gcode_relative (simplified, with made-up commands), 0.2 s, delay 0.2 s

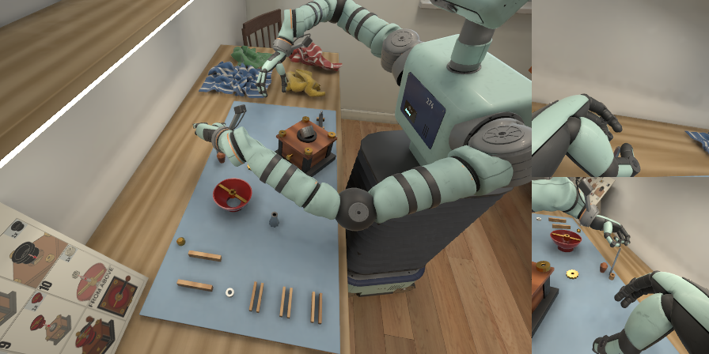R 500 -186 152, -12 37 -92, 96 29 -1, 51, tips 13 8 105, 20 72 106, 6 72 106. L 695 -59 131, -9 -90 -43, -99 10 1, 10, tips 14 -23 90, 15 -55 92, 5 -36 63. Camera 598 555 594, -6 -65 -76, -100 9 0

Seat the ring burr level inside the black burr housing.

T1 G91 G1 X-19.9 Y39.3 Z5.0 A5.8 B1.9 C0.5 S51.9
T2 G91 G1 X0.0 Y0.0 Z0.0 A0.0 B0.0 C0.0 S9.6
